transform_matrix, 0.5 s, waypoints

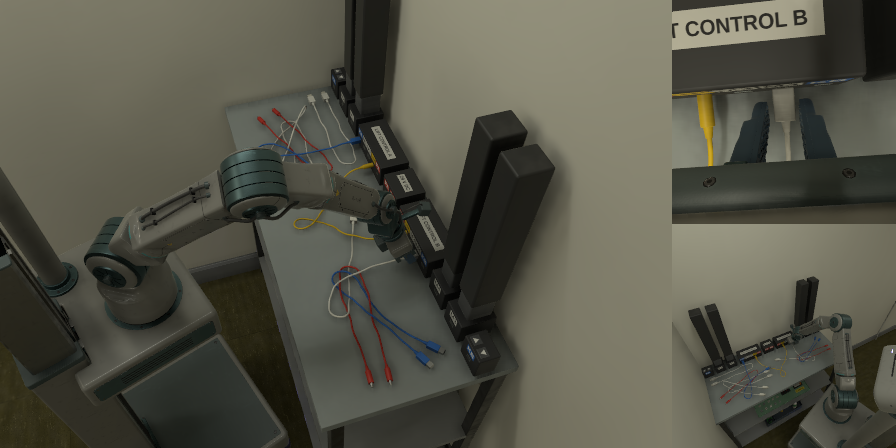R 615 -235 41, 40 -14 -91, -33 -95 0, 25. Base. Camera -1 -788 1168, 37 50 -78, 81 -59 0
matrix: 0.857 -0.325 0.400 0.615 -0.296 -0.946 -0.135 -0.235 0.422 -0.003 -0.906 0.041; gripper: 0.025
base: 0.000 0.000 0.000

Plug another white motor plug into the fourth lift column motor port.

matrix: 0.904 0.072 0.422 0.600 0.063 -0.997 0.036 -0.174 0.424 -0.006 -0.906 0.079; gripper: 0.037
